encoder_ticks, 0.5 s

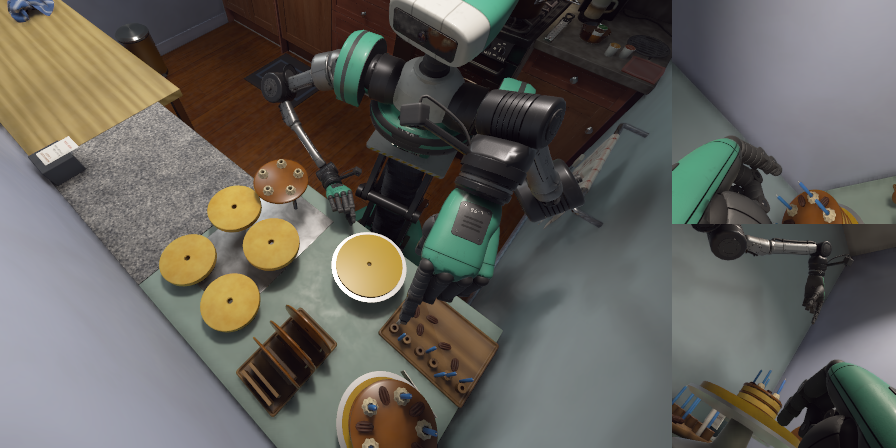R joints 21 67 -74 126 -118 -45 153, 344 -45 73, 63 69 -36, 25 26 93, 16, tips 15 25 125, 15 68 126, 6 43 74, -10 40 66, -22 39 60. L joints 109 24 -49 67 49 -99 38, 618 168 498, 21 -8 -98, -97 -16 -19, 66, tips 15 10 124, 15 -99 126, 6 -43 75, -10 -40 66, -22 -39 60. Torso joints 276. Base. Camera 790 142 887, -44 -24 -87, -50 87 1
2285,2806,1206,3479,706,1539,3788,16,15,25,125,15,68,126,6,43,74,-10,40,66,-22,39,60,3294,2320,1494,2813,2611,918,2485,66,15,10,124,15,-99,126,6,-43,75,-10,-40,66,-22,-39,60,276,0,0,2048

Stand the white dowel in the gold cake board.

2285,2808,1206,3480,705,1538,3789,16,15,25,125,15,68,126,6,43,73,-10,40,66,-21,39,60,3136,2433,1453,3073,2569,862,2674,42,15,-3,125,15,-76,126,6,-43,75,-10,-40,66,-21,-39,59,275,0,0,2048
